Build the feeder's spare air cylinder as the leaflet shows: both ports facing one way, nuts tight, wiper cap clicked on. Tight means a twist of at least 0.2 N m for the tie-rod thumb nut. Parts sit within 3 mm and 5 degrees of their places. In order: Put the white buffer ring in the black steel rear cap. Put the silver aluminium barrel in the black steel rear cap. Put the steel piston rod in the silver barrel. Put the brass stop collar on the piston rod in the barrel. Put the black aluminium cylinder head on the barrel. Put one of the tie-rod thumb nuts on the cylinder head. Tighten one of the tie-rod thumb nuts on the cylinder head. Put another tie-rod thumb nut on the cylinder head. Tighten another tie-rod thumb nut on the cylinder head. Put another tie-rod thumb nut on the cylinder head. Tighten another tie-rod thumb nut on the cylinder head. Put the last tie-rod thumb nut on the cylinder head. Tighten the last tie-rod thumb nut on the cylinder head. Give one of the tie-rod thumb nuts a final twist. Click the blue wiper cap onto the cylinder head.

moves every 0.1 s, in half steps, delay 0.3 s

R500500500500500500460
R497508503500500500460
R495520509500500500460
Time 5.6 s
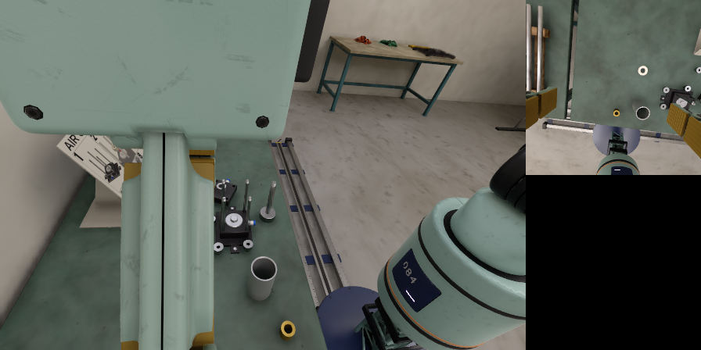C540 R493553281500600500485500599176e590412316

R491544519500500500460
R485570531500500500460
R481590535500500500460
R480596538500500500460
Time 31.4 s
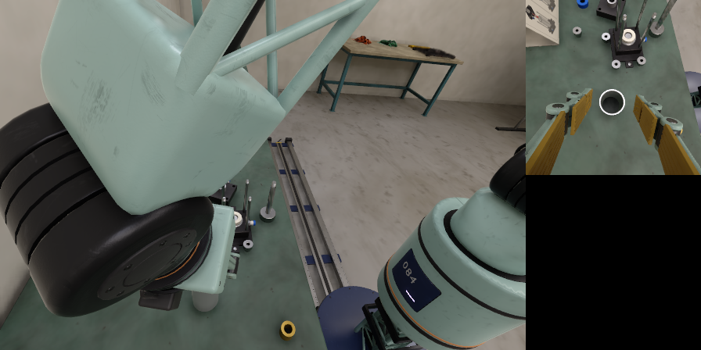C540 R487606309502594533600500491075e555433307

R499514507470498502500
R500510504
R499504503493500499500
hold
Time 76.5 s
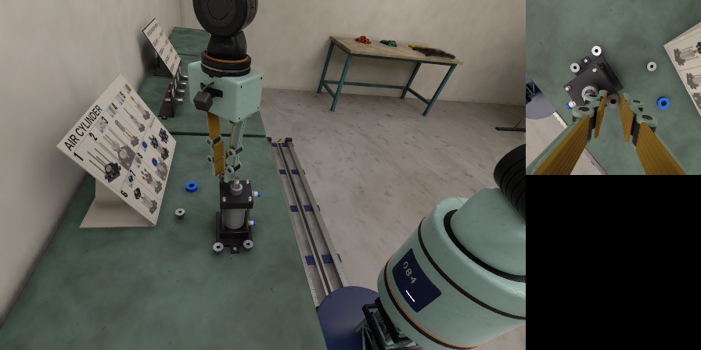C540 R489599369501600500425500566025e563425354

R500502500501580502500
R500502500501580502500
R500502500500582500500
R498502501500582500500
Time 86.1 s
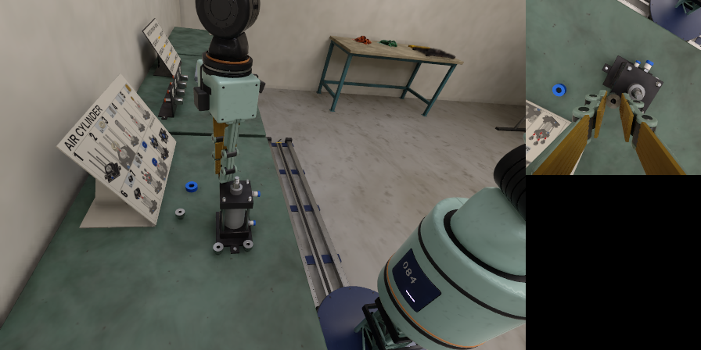C540 R489599369500600500534500406025e564425354

hold
hold
hold
R500500500500466500500
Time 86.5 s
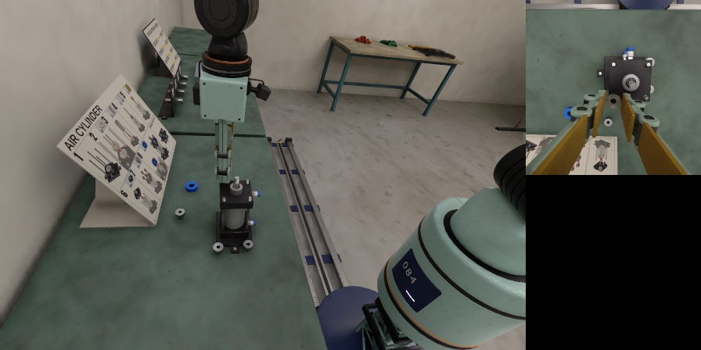C540 R489599369500600500501500400032e564425354

R500500500500434500500
R500500500500420500500
R500500500500420500500
R500500500500420500500
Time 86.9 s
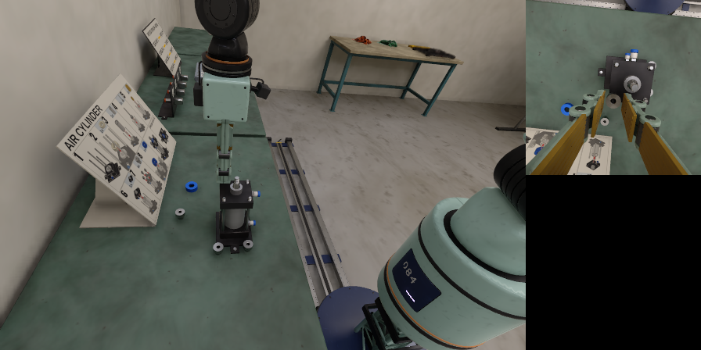C540 R489599369500600500525500403032e564425354

R500500500500420500500
R500500500500420500500
R500500500500422500500
R500500500500422500500
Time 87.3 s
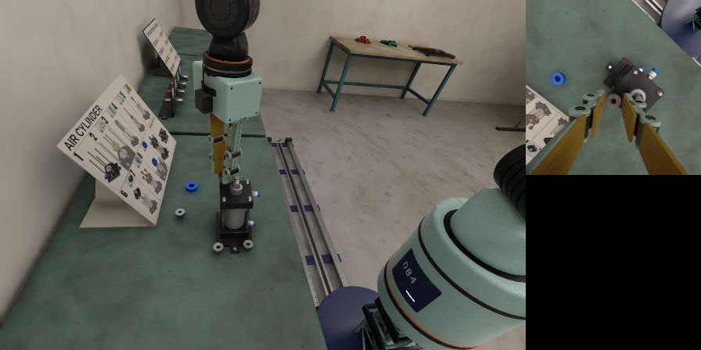C540 R489599369499600500576501435032e564424354

R500500500500420500500
R500500500500420500500
R500500500500422500500
R500500500500422500500
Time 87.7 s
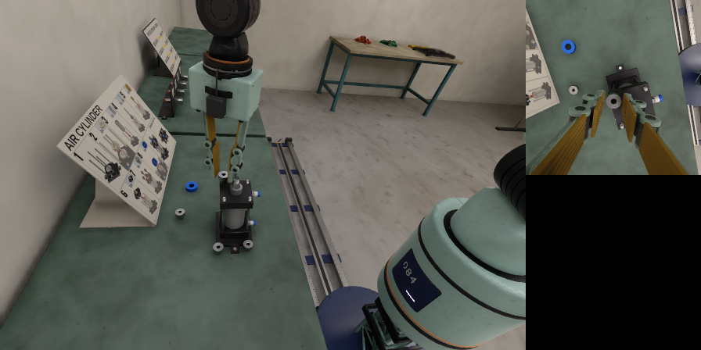C540 R489599369499600500599501490032e564424354

R500500500500420500500
R501500502500420500500
R501500502502418499500
R500500500502418499500
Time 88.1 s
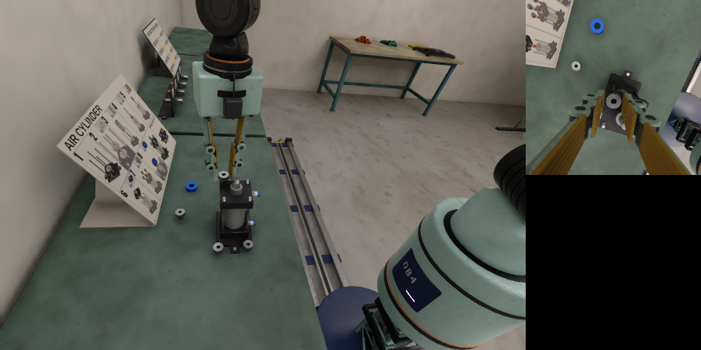C540 R489599369499600499588501548032e564425354

R499500498500418500500
R500500500500418500500
R500500500500418500500
R500500500500418500500
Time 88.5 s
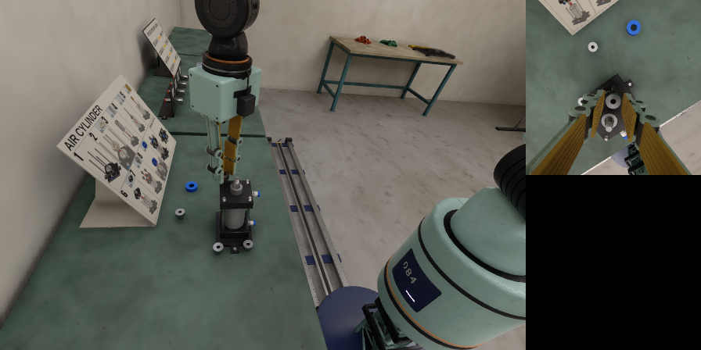C540 R489599369500600500537500593032e564425354

R500500500500418500500
R500500500500418500500
R500500500500418500500
R500500500500418500500
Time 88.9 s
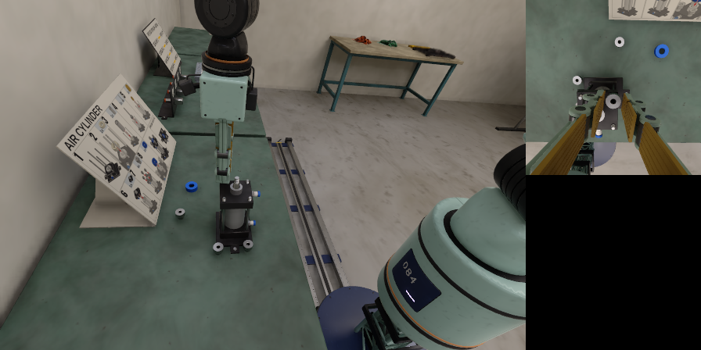C540 R489599369500600500483500599032e564425354

R500500500500420500500
R500500500500418500500
R500500500500418500500
R500500500500418500500
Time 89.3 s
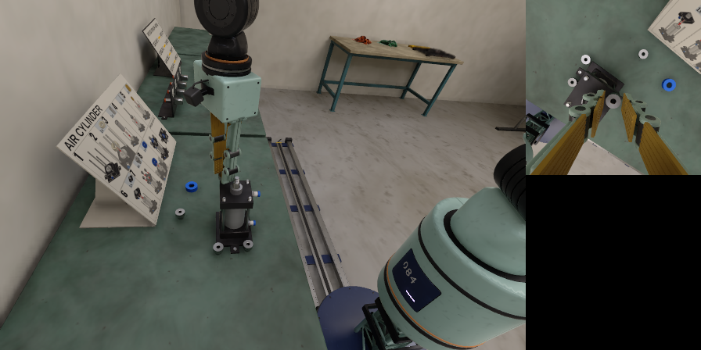C540 R489599369500600500429500570032e563425354

R500500500500418500500
R500500500500420500484
R500500500500444500500
R500500500500476500500
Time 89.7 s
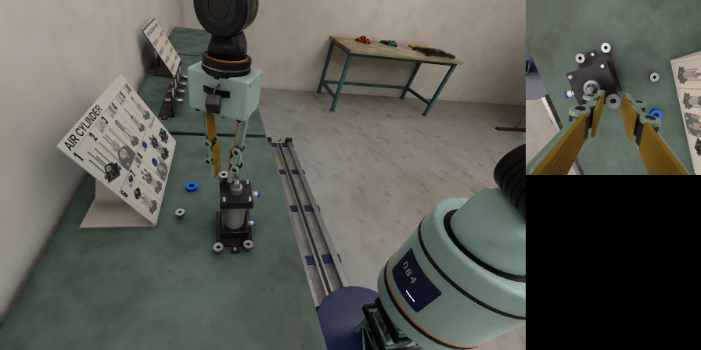C540 R489599369500600500401500515032e563425354

hold
hold
hold
hold
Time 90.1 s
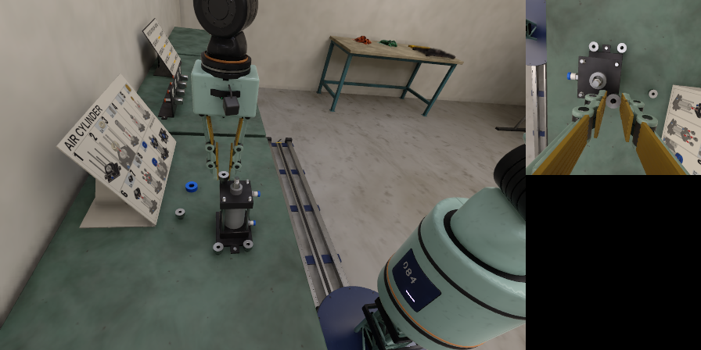C540 R489599369500600500401500489025e563425354

R500500500500524500500
R500500500500558500500
R500500500500578500500
R500500500500582500500
R500500500500582500500
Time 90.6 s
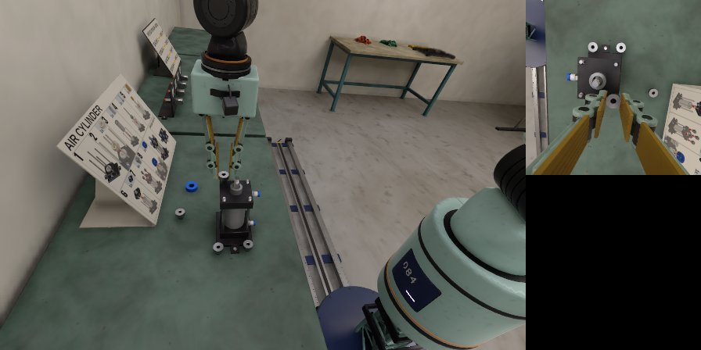C540 R489599369500600500400500503024e563425354

R500500500500582500500
R500500500500582500500
R500500500500582500500
R498500501500582500500
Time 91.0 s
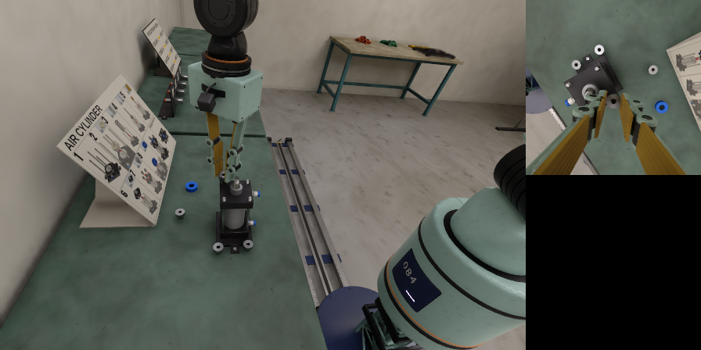C540 R489599369500600500420500560024e563425354

R498500501500582500500
R498500501500582500500
R500500500500582500500
R498500501500582500500
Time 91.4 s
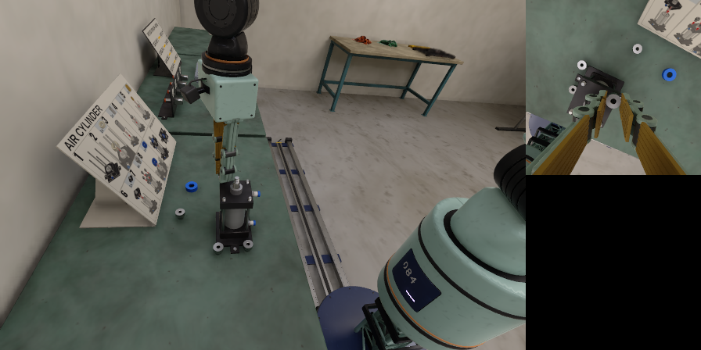C540 R489599369500600499478501598024e563425354

R498500501500584500500
R498500501500582500500
R498500501500582500500
R498500501500582500500
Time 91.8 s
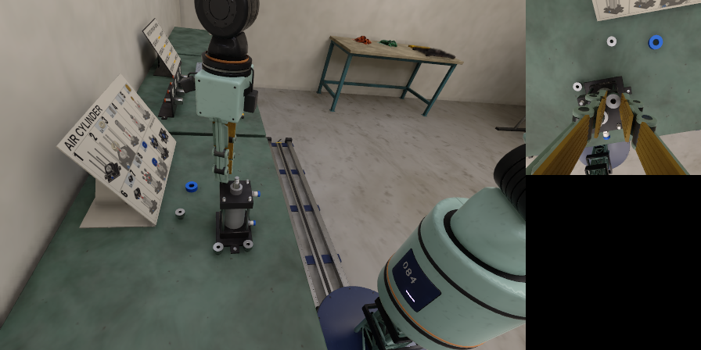C540 R489600369500600499532500595024e563425354

R498500501500582500500
R498500501500580500500
R498500501500580500500
R498500501500578500500
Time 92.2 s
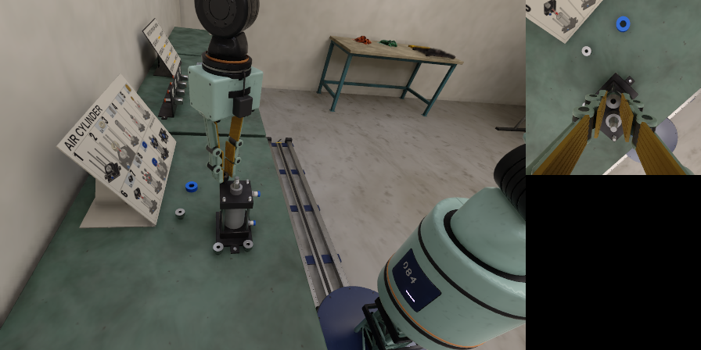C540 R489600369500600499581500558024e563425354

R498500501500578500500
R498500501500580500500
R498500501500580500500
R498500501500578500500
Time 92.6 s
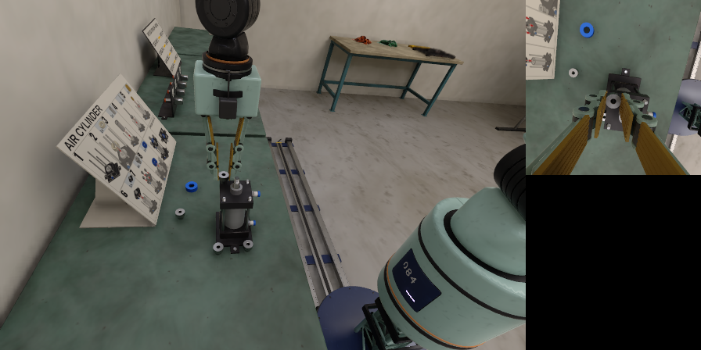C540 R489600369500600499600500502024e564425354

R498500501500578500500
R498500501500580500500
R498500501500580500500
R498500501500578500500
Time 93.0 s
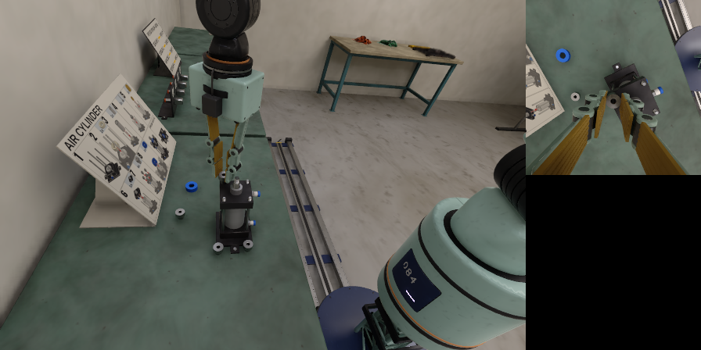C540 R489600369499600500584500445024e564425354

R500500500500580500500
R500500500500580500500
R500500500500564500510
R500500500500532500507
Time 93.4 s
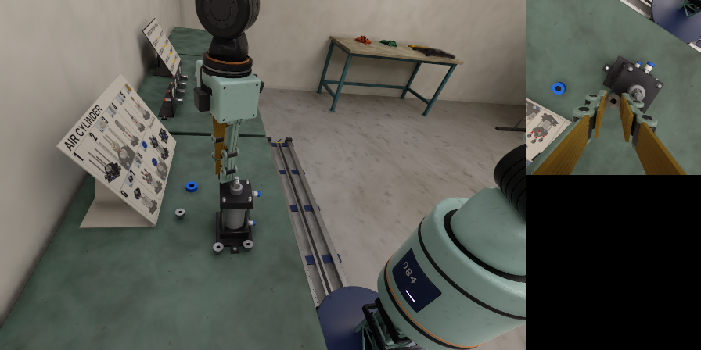C540 R489600369500600500538500407024e564425354

hold
hold
hold
hold
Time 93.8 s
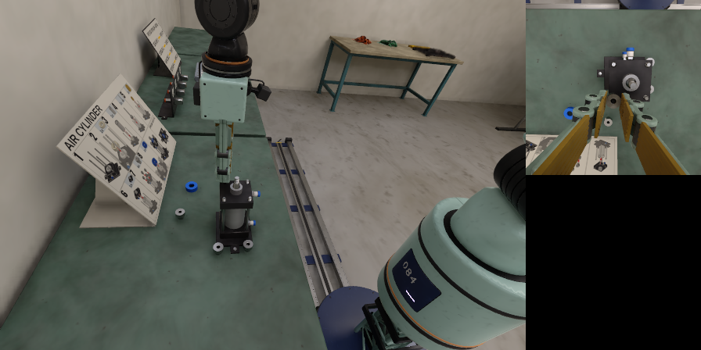C540 R489600369500600500501500400024e563425354

R500500500500484500500
R500500500500454500500
R500500500500430500500
R500500500500420500500
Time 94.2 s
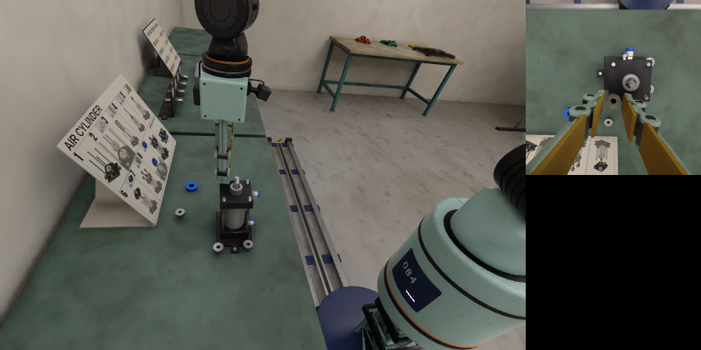C540 R489600369500600500503500400032e563425354

R500500500500420500500
R500500500500420500500
R500500500500422500500
R500500500500422500500
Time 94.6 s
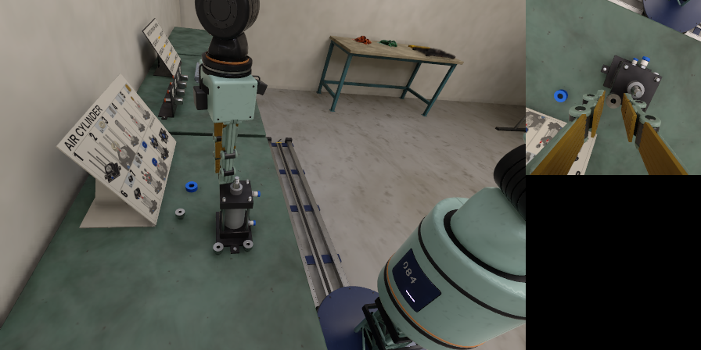C540 R489600369500600500552501415032e564425354

R500500500500420500500
R500500500500420500500
R500500500500422500500
R500500500500420500500
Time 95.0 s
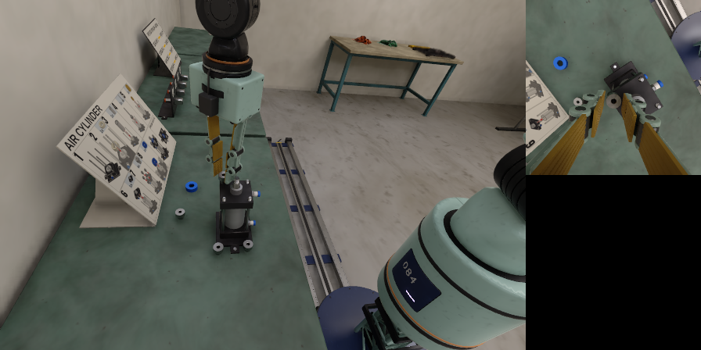C540 R489600369499600500594501466032e564425354

R500500500500420500500
R500500500500422500500
R500500500500422500500
R501500502502420499500
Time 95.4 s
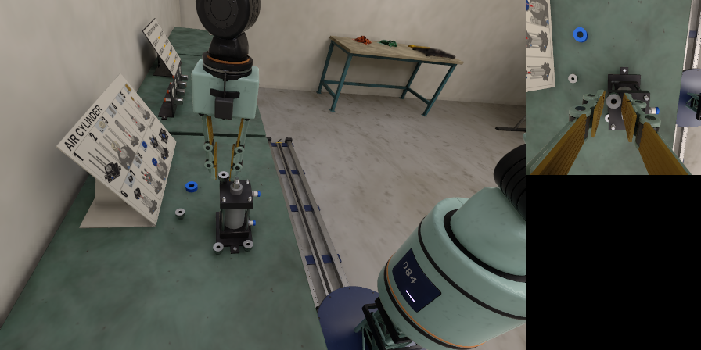C540 R489600369499600500598501518032e564425354

R501500502502418499500
R500500500500418500500
R500500500500418500500
R500500500500418500500
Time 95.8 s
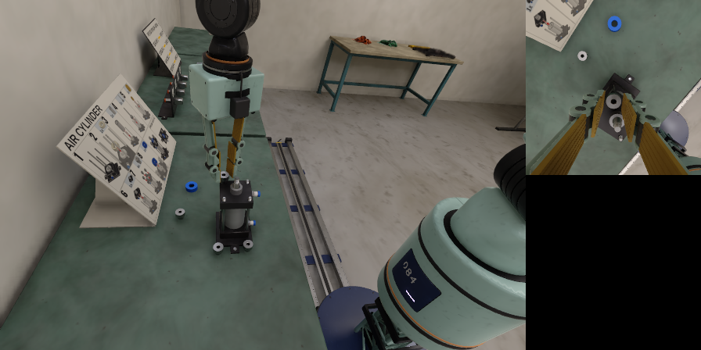C540 R489600369500600500571500571032e564425354

R499500498500418500500
R500500500500418500500
R500500500500418500500
R500500500500418500500
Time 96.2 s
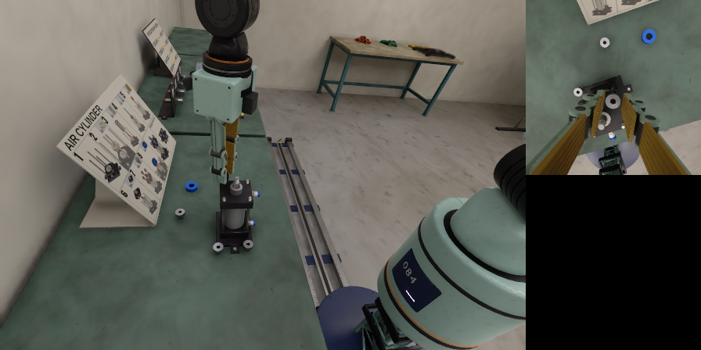C540 R489600369500600500508500600032e563425354

R500502500500418500500
R500502500500418500500
R500500500500418500500
R500498500500418500500
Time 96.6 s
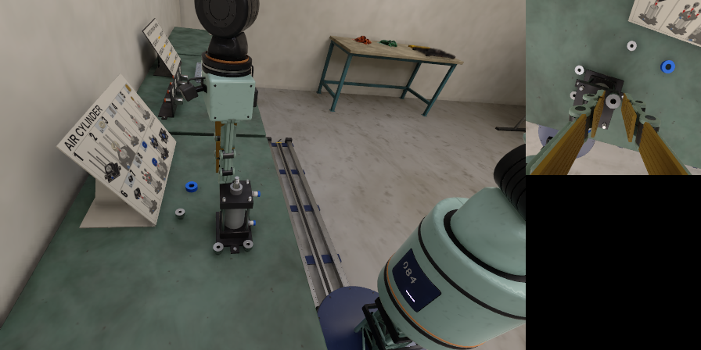C540 R489600369500600500455500589032e563425354

R500500500500418500500
R500500500500418500500
R500500500500418500500
R500500500500426500484
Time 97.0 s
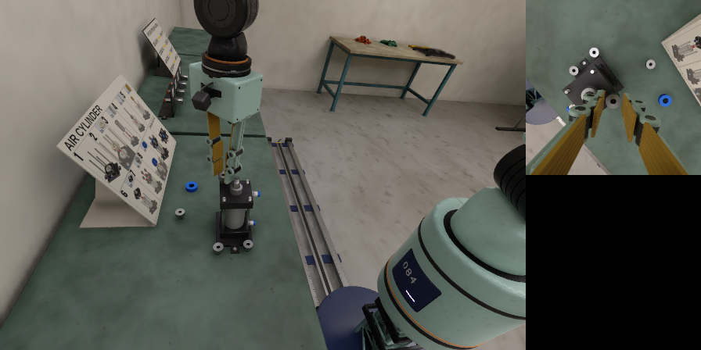C540 R489600369500600500411500546032e563425354

R500500500500456500500
hold
hold
hold
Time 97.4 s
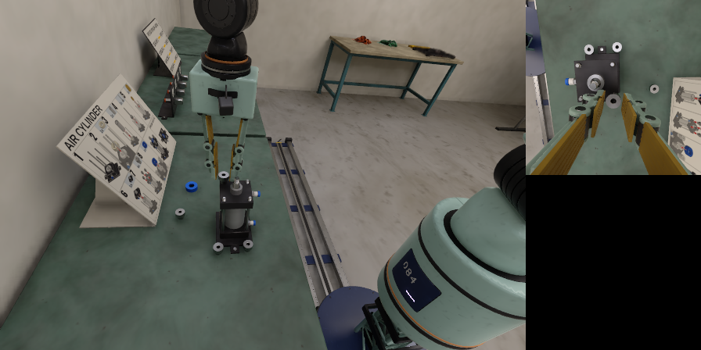C540 R489600369500600500400500491028e563425354

hold
hold
hold
R500500500501534502500
R500500500500568500500
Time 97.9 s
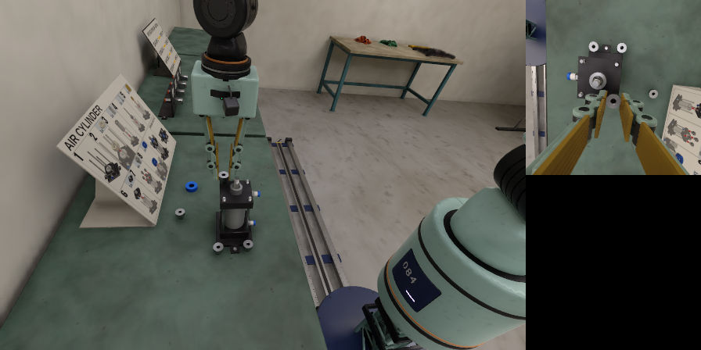C540 R489600369501600500401501490024e563425354

R500500500500582500500
R500500500500582500500
R500500500500582500500
R500500500500584500500
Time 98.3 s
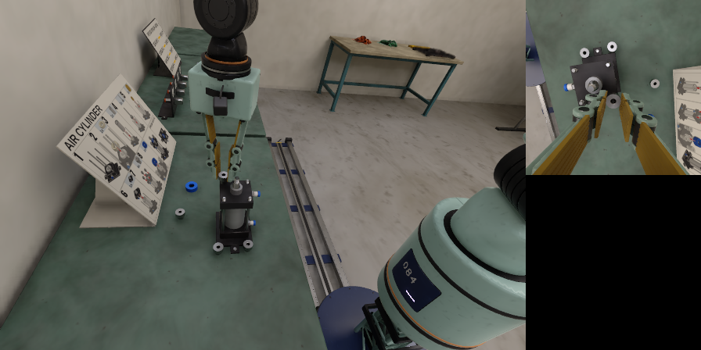C540 R489600369500600500407500537024e563425354

R500500500500584500500
R500500500500582500500
R498500501500582500500
R498500501500582500500
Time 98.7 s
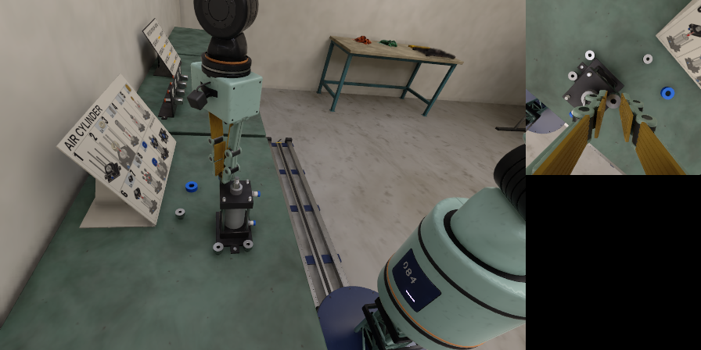C540 R489600369500600500441500580024e563425354

R498500501500582500500
R498500501500582500500
R498500501500582500500
R498500501500582500500
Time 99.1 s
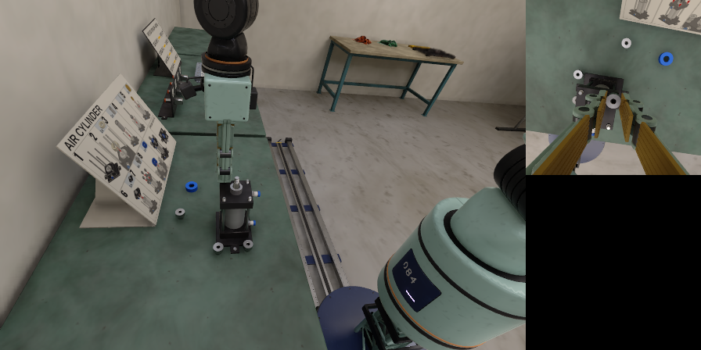C540 R489600369500600500499500600024e563425354

R498500501500582500500
R498500501500582500500
R498500501500582500500
R498500501500580500500
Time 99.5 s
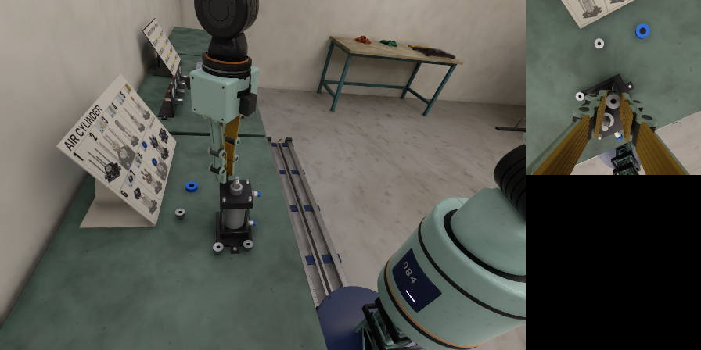C540 R489600369500600499557500582024e563425354

R498500501500580500500
R498500501500580500500
R498500501500578500500
R498500501500578500500
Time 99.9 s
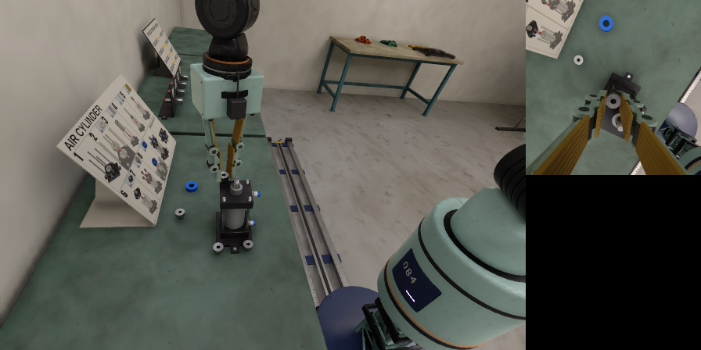C540 R489600369500600499594500534024e563425354

R498500501500578500500
R498500501500580500500
R498500501500580500500
R498500501500578500500
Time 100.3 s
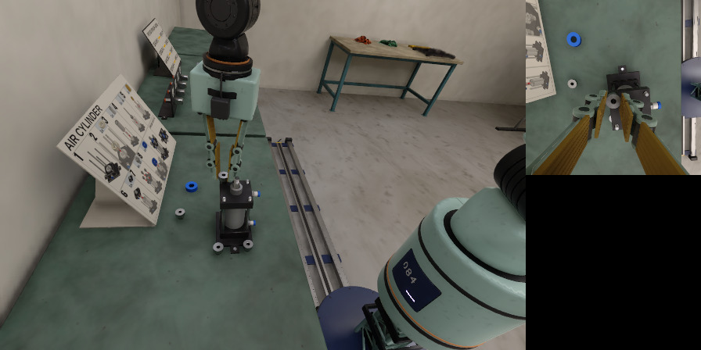C540 R489600369499600500595500468024e563425354

R498500501500578500500
R498500501500580500500
R500500500500580500500
R500500500500580500500
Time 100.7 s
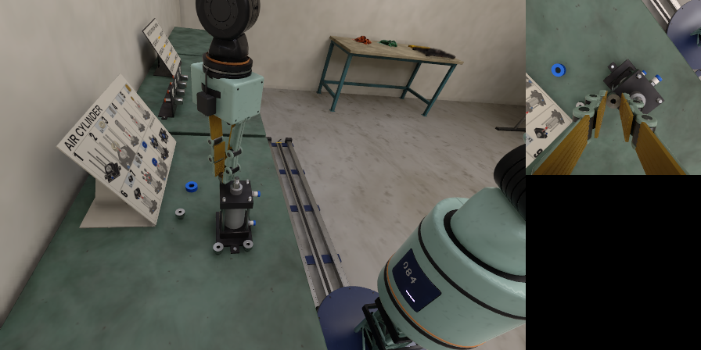C540 R489600369500600500566500425024e563425354

R500500500500578500510
R500500500500556500508
hold
hold
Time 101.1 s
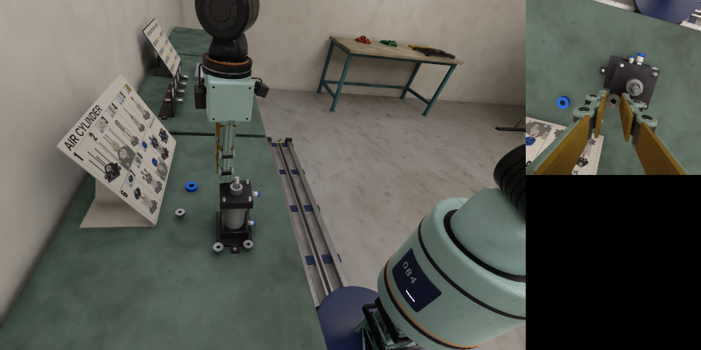C540 R489600369500600500511500401024e563425354

hold
R500500500500476500500
R500500500500444500500
R500500500500424500500
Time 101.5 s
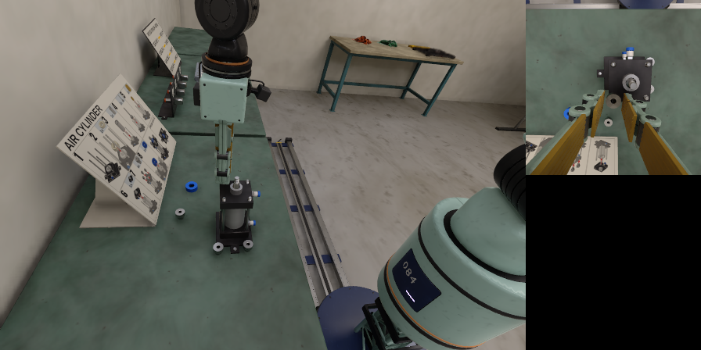C540 R489600369500600500501500400032e563425354

R500500500500420500500
R500500500500420500500
R500500500500420500500
R500500500500420500500
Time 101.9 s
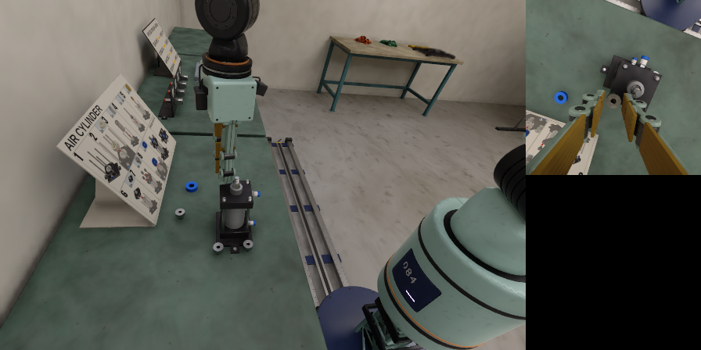C540 R489600369500600500549500413032e563425354

R500500500500420500500
R501500502500422500500
R500500500500422500500
R500500500500420500500
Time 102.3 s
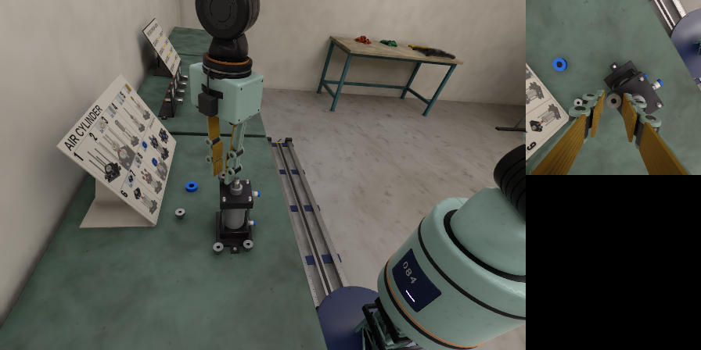C540 R489600369499600500590501457032e563425354

R500500500500420500500
R500500500500422500500
R500500500500422500500
R500500500500420500500
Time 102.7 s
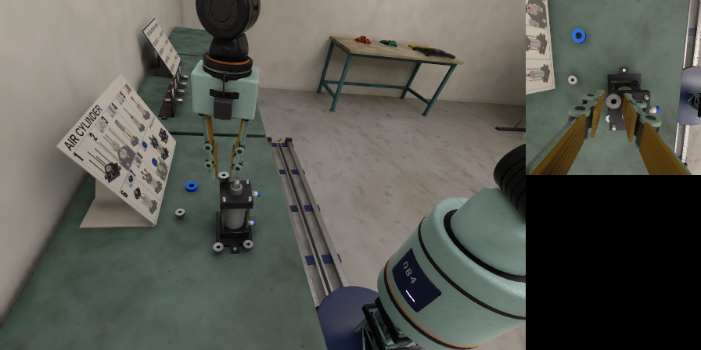C540 R489600369499600500599501515032e563425354

R500500500502418499500
R500500500502418499500
R500500500500418500500
R500500500500418500500
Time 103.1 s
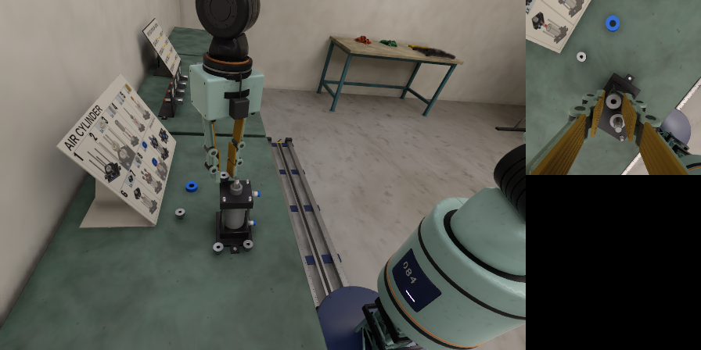C540 R489600369500600500573500569032e563425354

R500500500500418500500
R500500500500418500500
R501500502500418500500
R500500500500418500500
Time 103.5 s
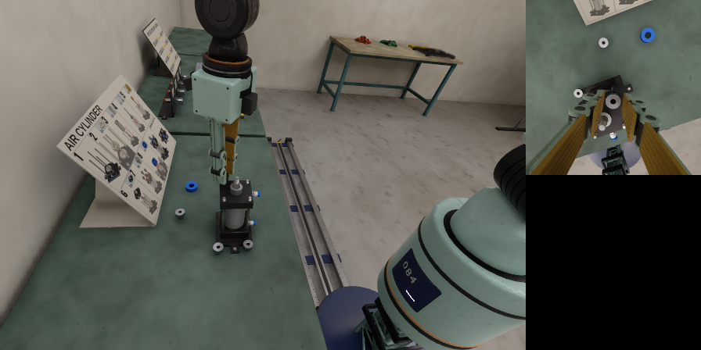C540 R489600369500600500519500598032e563425354

R500500500500418500500
R500500500500418500500
R500500500500418500500
R500500500500418500500
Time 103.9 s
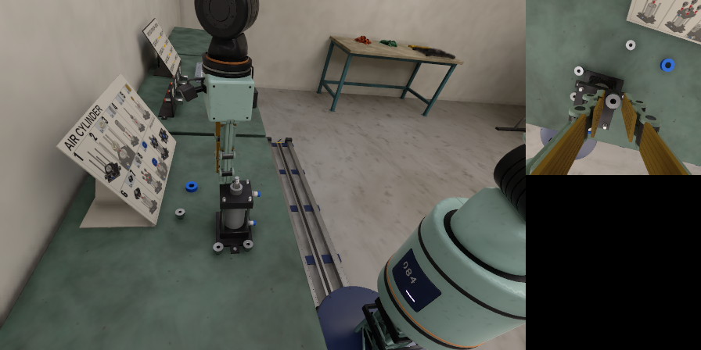C540 R489600369500600500458500591032e563425354

R500500500500418500500
R500500500500420500500
R500500500500418500500
R500500500500418500500
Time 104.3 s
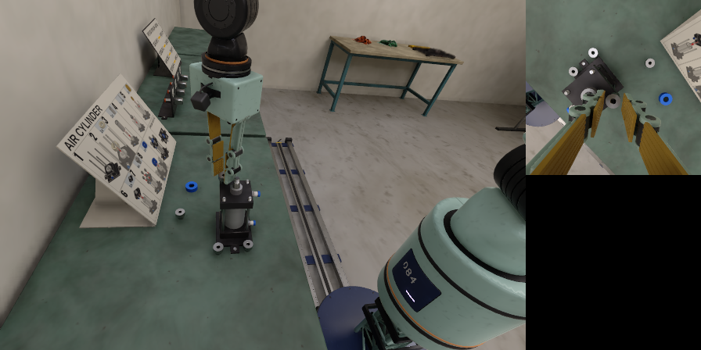C540 R489600369500600500413500549032e563425354

R500500500500434500483
R500500500500466500500
hold
hold
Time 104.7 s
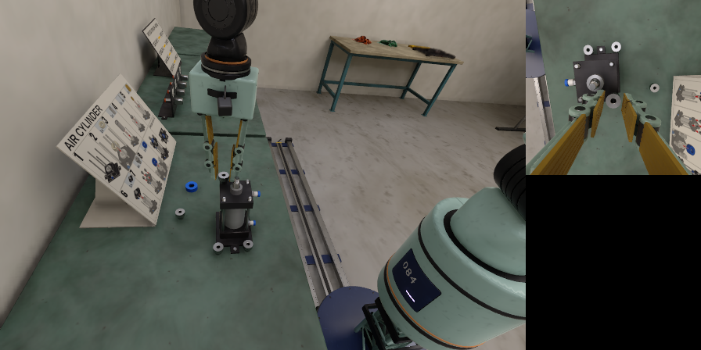C540 R489600369501600500400501493032e563425354

hold
hold
R500500500500516500500
R500500500500548500500
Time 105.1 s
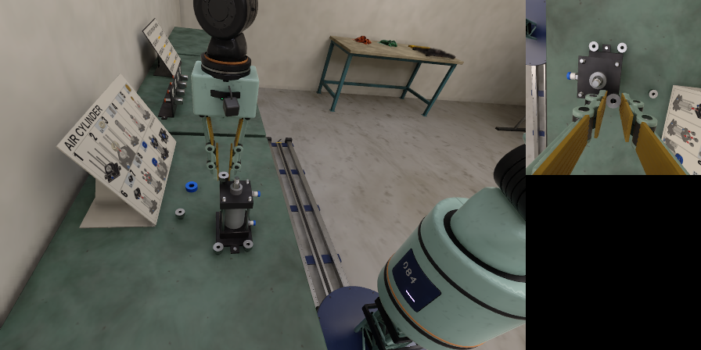C540 R489600369501600500401501489024e563425354

R500500500500574500500
R500500500500582500500
R500500500500582500500
R500500500500582500500
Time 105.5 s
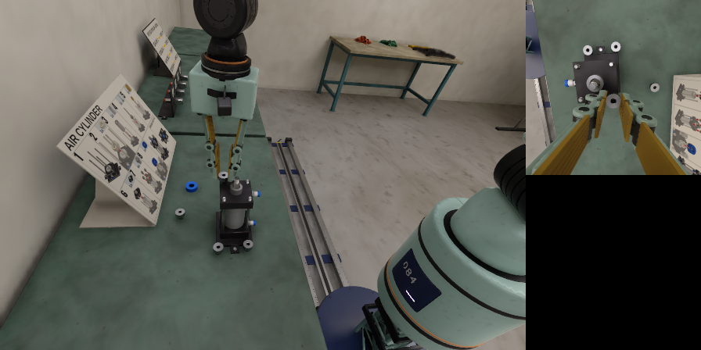C540 R489600369501600500402501521024e563425354

R500500500500582500500
R498500501500582500500
R498500501500582500500
R498500501500582500500
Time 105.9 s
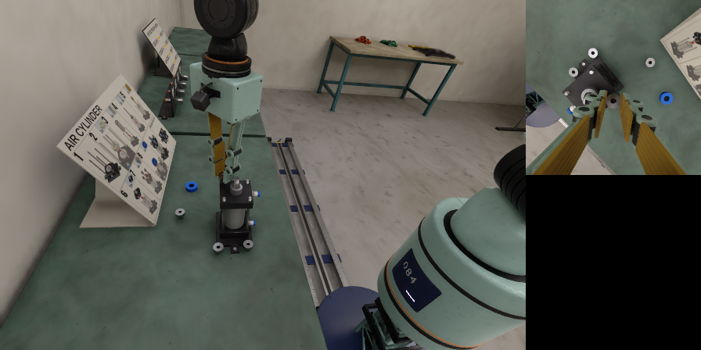C540 R489600369500600500433501574024e563425354

R497500499500582500500
R498500501500584500500
R498500501500582500500
R498500501500582500500
